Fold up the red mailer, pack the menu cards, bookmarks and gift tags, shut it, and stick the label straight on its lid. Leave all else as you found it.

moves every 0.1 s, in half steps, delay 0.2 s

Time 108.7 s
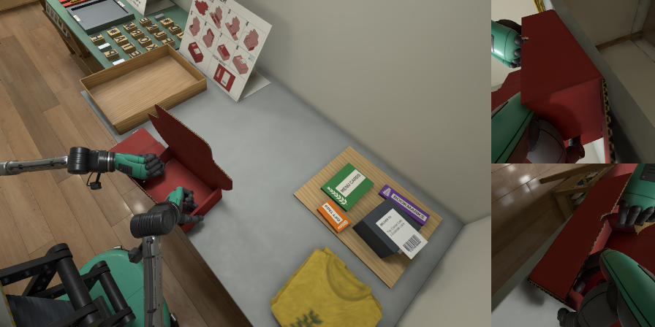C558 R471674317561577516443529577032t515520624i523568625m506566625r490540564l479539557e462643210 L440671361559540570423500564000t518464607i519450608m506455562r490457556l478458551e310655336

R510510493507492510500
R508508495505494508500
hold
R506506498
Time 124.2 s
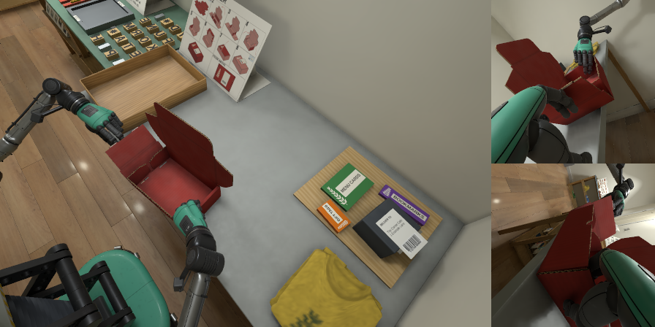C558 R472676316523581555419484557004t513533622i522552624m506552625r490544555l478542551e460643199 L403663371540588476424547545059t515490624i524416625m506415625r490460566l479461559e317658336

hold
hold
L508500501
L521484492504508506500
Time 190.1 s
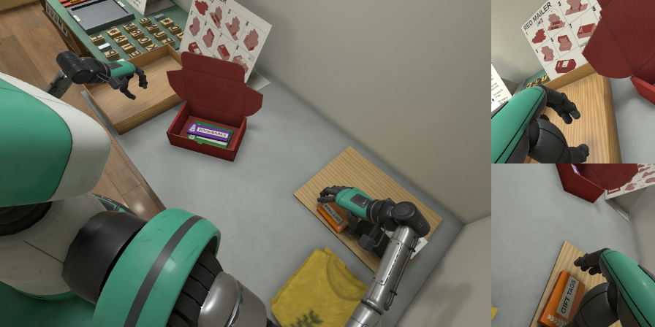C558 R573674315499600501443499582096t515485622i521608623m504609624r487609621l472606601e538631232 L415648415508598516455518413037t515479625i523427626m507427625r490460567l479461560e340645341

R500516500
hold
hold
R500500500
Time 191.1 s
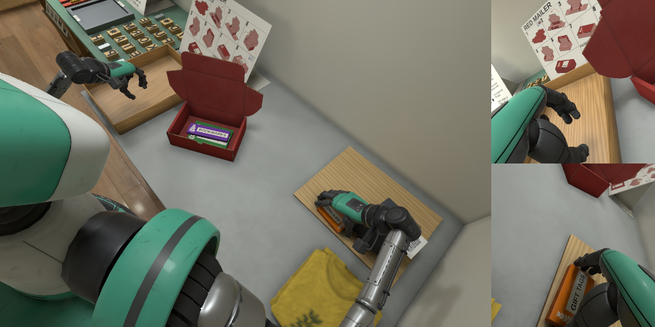C558 R573679315499600501443499582096t515485622i521608623m504609624r487609621l472606601e537632233 L415648415508598516455518413037t515479625i523427626m507427625r490460567l479461560e340645341

hold
Rt501502500
hold
Rt500503502i500496502m500497501r500497501l500498501
R500498500t500503502i500494502m500494501r500495501l500497502
hold
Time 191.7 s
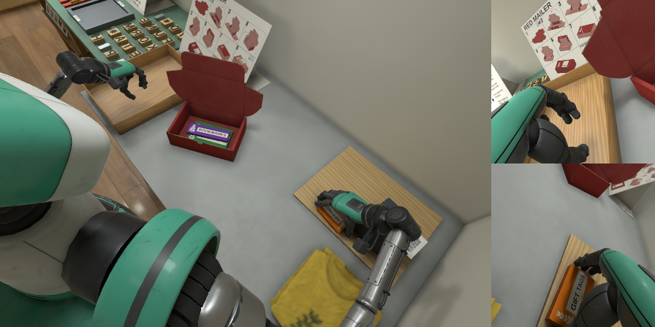C558 R573679315499600501443499582096t515486622i521608623m504609624r487609621l472606601e537632233 L415648415508598516455518413037t515479625i523427626m507427625r490460567l479461560e340645341

R500498500t500505502i500497501m500496501r500494500
Ri500494500m500495500r500495500l500498501
Rt500505501m500495500r500495500
Rt500506501i500496500m500496500r500494500
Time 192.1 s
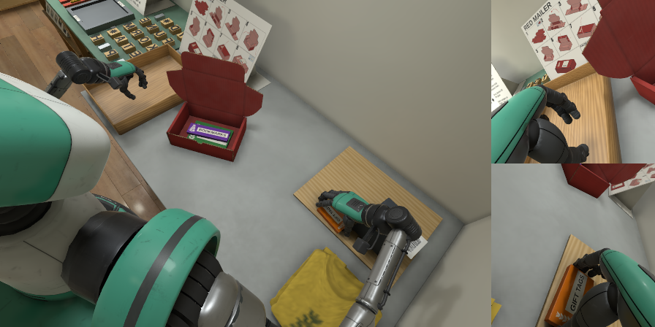C558 R573678315499600501443499582096t515489623i521601626m504603626r488602621l472603603e538632233 L415648415508598516455518413037t515479625i523427626m507427625r490460567l479461560e340645341

Rt500506501i500495500m500495500r500494500
Rm500495500r500494500l500501500
Rt500501500i501501500m500495500r500499500
Rm500495500r500501500
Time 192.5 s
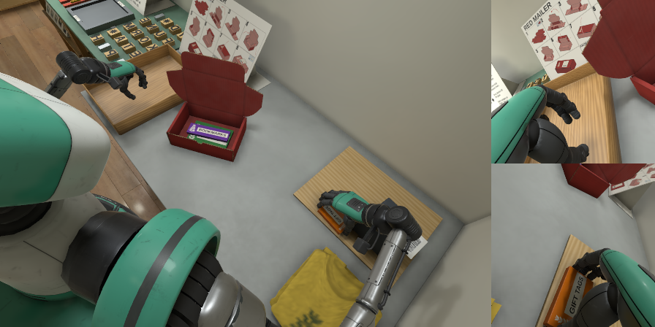C558 R573678315499600501443499582089t515492624i520596625m504597625r488596621l472602604e538632233 L415648415508598516455518413037t515479625i523427626m507427625r490460567l479461560e340645341

Rt500508502i500496501m500499500r500499500l501496502
Rt500517503i500491501m500498500r500498500l501492504
Rt500524503i499488501m500495500r500497501l501489505
Rt500524502m500494500r500496501
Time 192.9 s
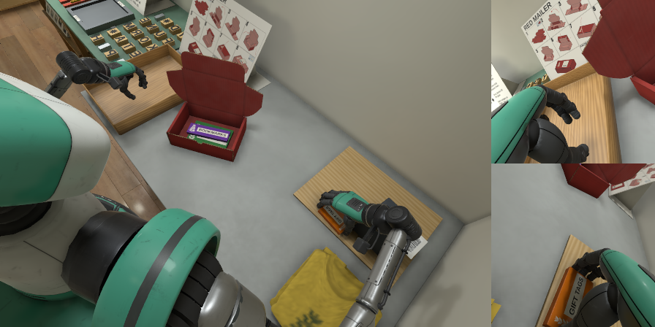C558 R573678315499600501443499582088t515492624i521595626m504595625r488595621l472602604e538632233 L415648415508598516455518413037t515479625i523427626m507427625r490460567l479461560e340645341

R500498500
R498486502i500488500r500497500
R496468504m500493500
R494444504
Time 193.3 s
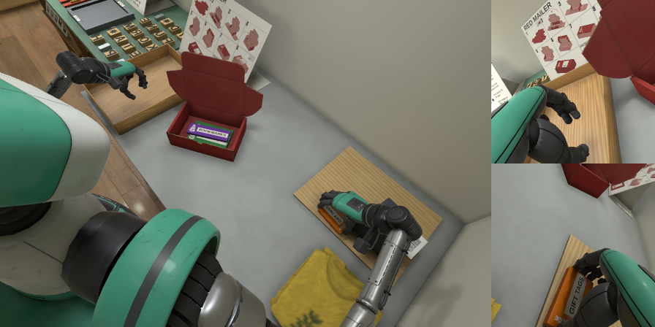C558 R573678315499600501443499582085t516495624i521595626m504595625r487595622l473591609e538632233 L415648415508598516455518413037t515479625i523427626m507427625r490460567l479461560e340645341

R494428504
R494420504
R494420506
R487424515500502500500
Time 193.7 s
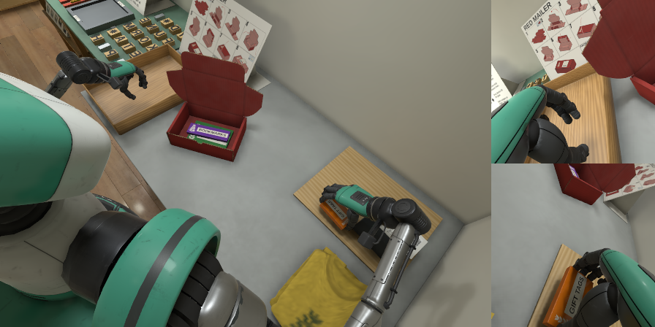C558 R572667316499600501443499582085t516495624i521595625m504595625r487595622l473591609e539630233 L415648415508598516455518413037t515479625i523427626m507427625r490460567l479461560e340645341

R476434526500506500500
R455462544500514500500t498521502
R439490563500520502500e506490504
R433504571500522502500
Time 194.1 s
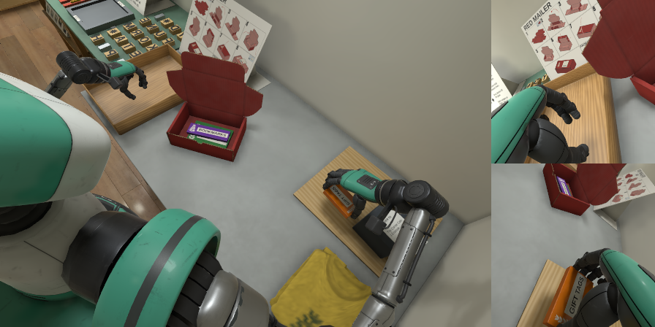C558 R568650321500600502446499584085t516495624i521595625m504595625r487595622l473591609e542625234 L415648415508598516455518413037t515479625i523427626m507427625r490460567l479461560e340645341

R431508569500522500500
R427508570500522500500
R425506568502522500500
R425506566502522500500e518476527
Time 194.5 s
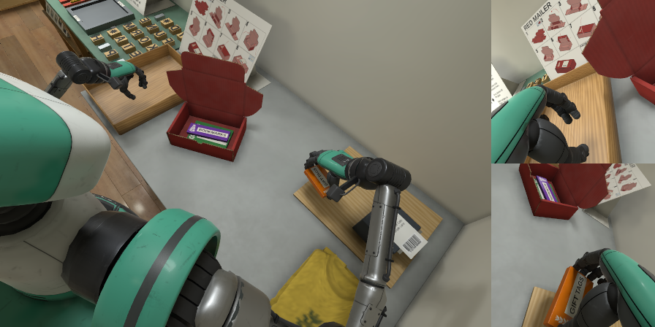C558 R555650334500600501458499591085t515495624i521595625m504595625r487595622l473591609e544622236 L415648415508598516455518413037t515479625i523427626m507427625r490460567l479461560e340645341

R422508562502522502500e515490539
R422508560502522502500e506522550
R420508558502522500500e495550561
R418506556502522500500e487560569
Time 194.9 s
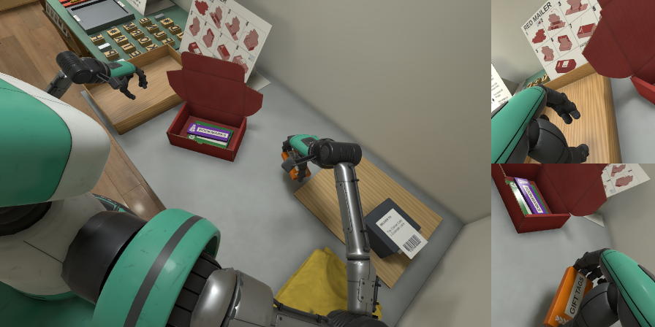C558 R539652348500600500474500596085t515495624i521595625m504595625r487595622l473591609e548617243 L415648415507598516455518413037t515479625i523427626m507427625r490460567l479461560e340645341

R416506555502522500500e480560576
R414506553502522500500
R414504553502520500500
R416506551502520500500
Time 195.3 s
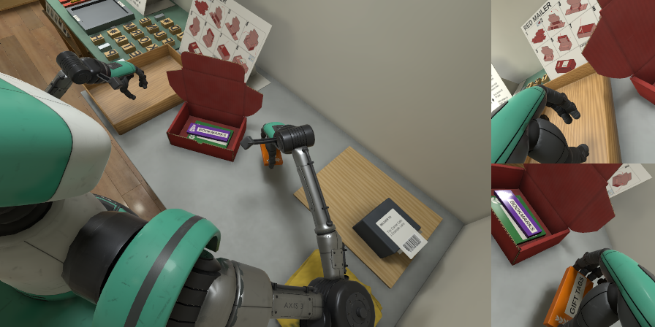C558 R519654362500600501492499600085t515495624i521595625m504595625r487595622l473591609e544632262 L415648415507598516455518413037t515479625i523427626m507427625r490460567l479461560e340645341

R416506551502520500500
R416504551500520500500
R416504553500520500500
R416506553500522500500
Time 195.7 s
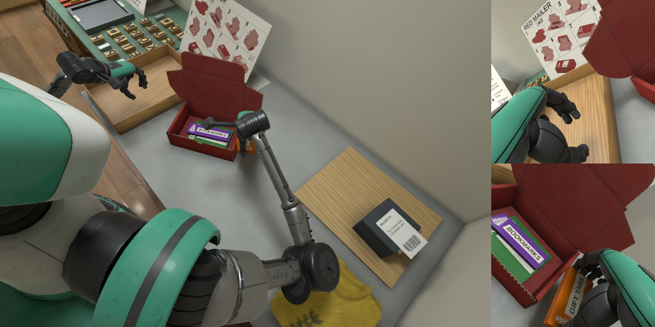C558 R502655372500600502505498600085t515495624i521595625m504595625r487595622l473591609e538639277 L415648415507598516455518413037t515479625i523427626m507427625r490460567l479461560e340645341

R416506551500522500500
R416506551502520500500
R421506546502518498500
R450504528500512498500
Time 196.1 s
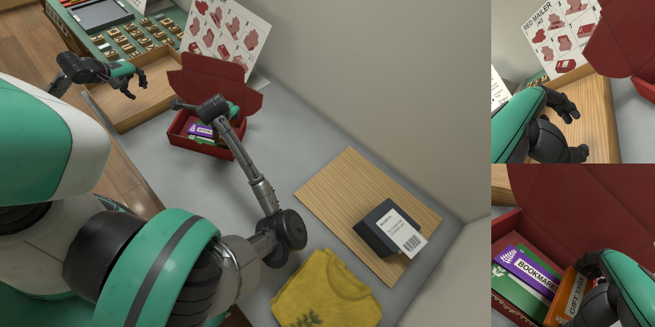C558 R481656385500600502523498597085t515495624i521595625m504595625r487595622l473591609e520643300 L415648415507598516455518413037t515479625i523427626m507427625r490460567l479461560e340645341

R483500509
hold
hold
hold
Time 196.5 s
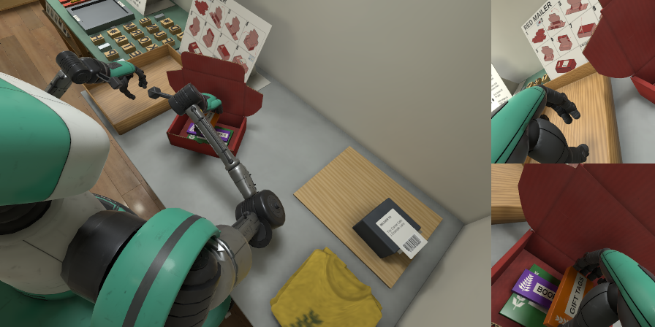C558 R472657391502600502530498595085t515495624i521595625m504595625r487595622l473591609e515643305 L415648415508598516455518413037t515479625i523427626m507427625r490460567l479461560e340645341

R503520510
R505540520
R505550518
R503548508502500502500
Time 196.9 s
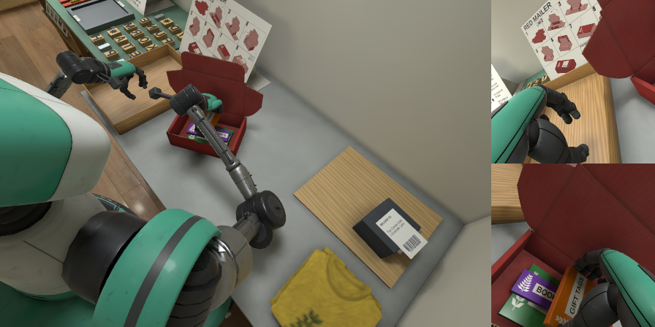C558 R473658391501600502530498595085t515495624i521595625m504595625r487595622l473591609e515643305 L415648415508598516455518413037t515479625i523427626m507427625r490460567l479461560e340645341

R500540502
R500530500
R500522500
R500516500
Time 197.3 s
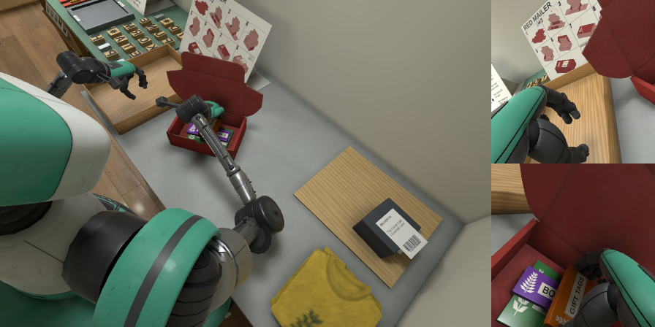C558 R474670394501600502530498595085t515495624i521595625m504595625r487595622l473591609e514647302 L415648415508598516455518413037t515479625i523427626m507427625r490460567l479461560e340645341

R502510500
hold
hold
hold
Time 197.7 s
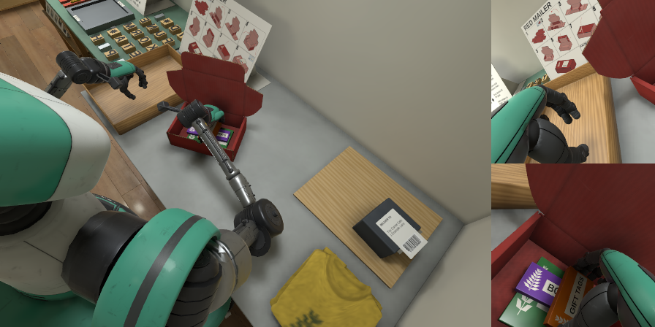C558 R474672394501600503530497595085t515495624i521594625m504595625r487595621l473591609e514647301 L415648415508598516455518413037t515479625i523427626m507427625r490460567l479461560e340645341

R500500500t500516502i500490501m500495500r500497500 L494494478498512502500
Rt500505501i500497501m500498500r500499500 L491486457496524502500
Rt500499500i500501500m500501500r500501500 L488482449496526502500
R500498500t500499500i500501500m500501500r500502500l500501499 L486484449496526502500
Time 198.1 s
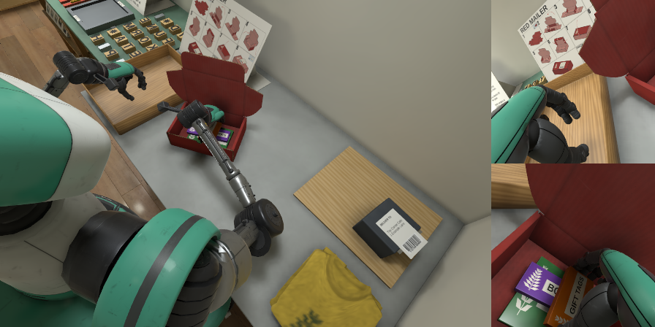C558 R474672394501600503530497595086t515494624i521595625m504595625r487595621l473591609e514647301 L414646411508599514447516417037t515479625i523427626m507427625r490460567l479461560e337644339

Rt500499500i500502500m500502500r500502500l500502499 L486484449496528504500
R500492500t500499500i500502500m500503500r500503500l500504499 L488484449496528504500
R500468498t500496499i500506500m500508500r500507500l500507497 L488484447496528502500
R500442496t500495498i500508499m500510500r500508500l500510496 L486484449494528502500
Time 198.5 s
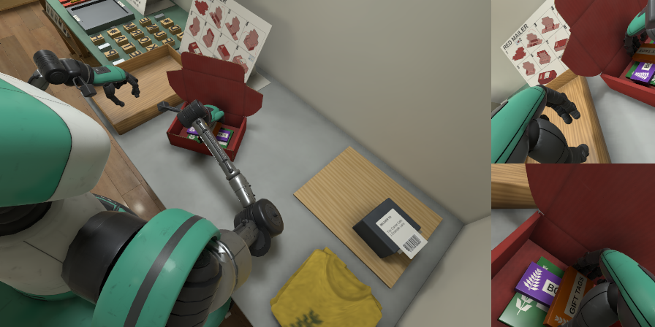C558 R474672394501600503530497595091t515491624i521598625m504597625r487598621l473591609e514647301 L411643399508599511431513429037t515479625i523427626m507427625r490460567l479461560e331641335

R495428488t500497499i500505499m500509499l499510495e506476522 L486484449494528504500
R494422478t500500501m500504499 L488486453496526504500
R505426456500494500500t500501501m500499500l499504498 L492492471498516502500
R519440436500490498500
